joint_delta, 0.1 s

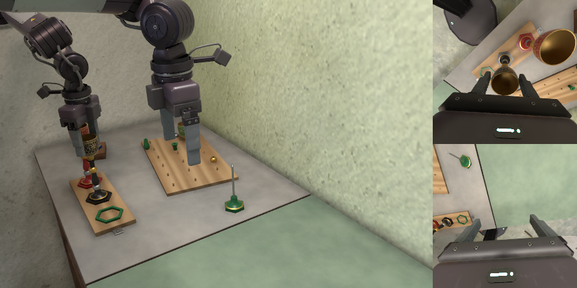R joints 147 27 -144 87 -75 49 132, 527 -264 1111, 0 0 -100, 0 -100 0, 110. L joints 127 34 -115 119 -73 25 133, 406 118 990, 0 0 -100, 65 76 0, 62. Torso joints 688. Base. Camera 320 -886 1406, 37 83 -42, 90 -43 -6

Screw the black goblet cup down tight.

L500500501499498502504500 B500500500
